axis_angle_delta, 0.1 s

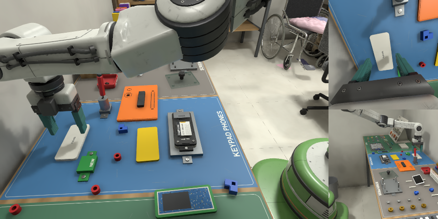R 929 78 855, 0 0 -100, -100 -2 0, 69. Base. Camera 660 476 1208, 1 -79 -61, -100 1 -4

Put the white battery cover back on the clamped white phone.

position: 0.0 0.0 -1.5; rotation: 0.04 0.05 -1.00 0.2
base: 0.0 0.0 0.0
